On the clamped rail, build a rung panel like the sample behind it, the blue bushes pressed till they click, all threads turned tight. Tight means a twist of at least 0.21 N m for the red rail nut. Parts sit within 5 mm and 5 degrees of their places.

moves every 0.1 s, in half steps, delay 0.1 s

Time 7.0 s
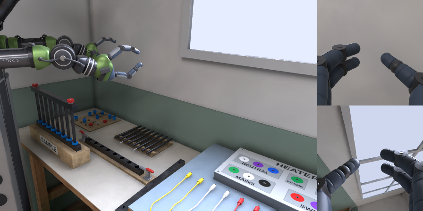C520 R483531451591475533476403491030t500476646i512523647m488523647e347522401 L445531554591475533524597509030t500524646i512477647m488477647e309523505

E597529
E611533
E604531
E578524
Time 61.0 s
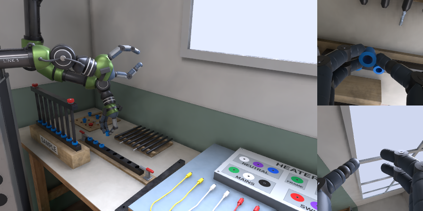C520 R483530451591475533476403491030t500476646i512523647m488523647e347522401 L442634513487599496576507436014t500515643i512484646m488484646e356546526

L522510393493534503500
L515528427494522501500
L508534461496512499500
L503524485
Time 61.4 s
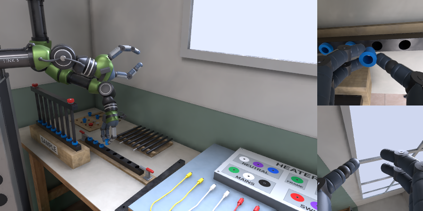C520 R483531450591475533476403491030t500476646i512523647m488523647e347522401 L445636494484599496561507421014t500515643i512485646m488484646e366547527

hold
hold
hold
hold
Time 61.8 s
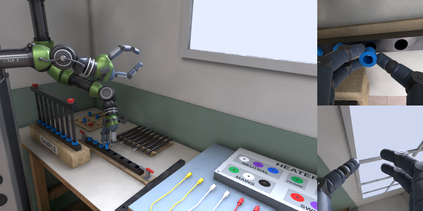C520 R483531451591475533476403491030t500476646i512523647m488523647e347522401 L446639492484599495559506420014t500515643i512485646m488484646e368547526

L503502500500500503500
L503506500501500506500
L504510501
L502510501
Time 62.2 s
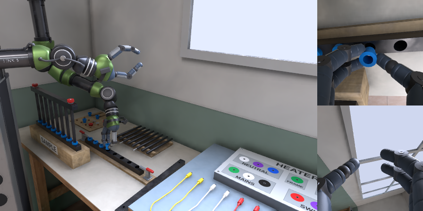C520 R483531450591475533476403491030t500476646i512523647m488523647e347522401 L446639492482598495559507420014t500515643i512485646m488484646e369547526

L500508500
L499506502
L500504503
L503502502
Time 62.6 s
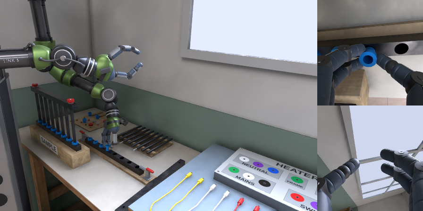C520 R483531451591475533476403491030t500476646i512523647m488523647e347522401 L446641492481598495559508420014t500515643i512485646m488484646e371547526

L503500502
L503502502
L502502501503500500500
L500504500505500496500
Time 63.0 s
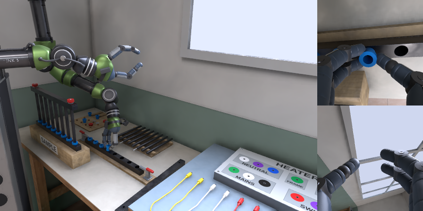C520 R483531451591475533476403491030t500476646i512523647m488523647e347522401 L447641493481598495559508420014t500515643i512485646m488484646e372547526

L497504498507500490500
L495504497510500485500
L493504495512500484500
L493506495510500485500
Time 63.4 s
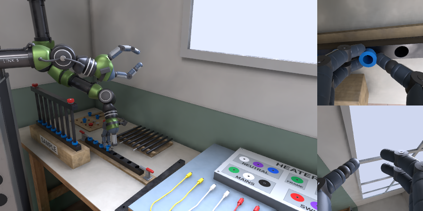C520 R483531451591475533476403491030t500476646i512523647m488523647e347522401 L447642492487599501559508420014t500515643i512485646m488484646e370547526

L495506497508500489500
hold
hold
hold
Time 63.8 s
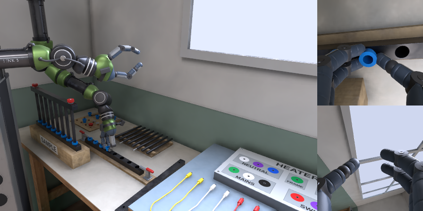C520 R483531451591475533476403491030t500476646i512523647m488523647e347522401 L446643492493600505560508420014t500515643i512485646m488484646e366547527

Lt500482492i500517493m500517493
Lt500493498i500507498m500507498
Lt500501500i500499500m500499500
Lt500502500i500498500m500498500
Lt500503500i500498500m500497500
Lt500503500i500498500
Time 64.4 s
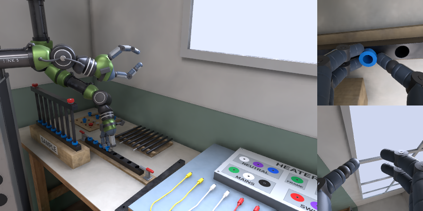C520 R483531451591475533476403491030t500476646i512523647m488523647e347522401 L446643492493600505560508420018t500517644i512482646m488482646e366547527

hold
Lt500503500i500499499m500499499
hold
L499492502
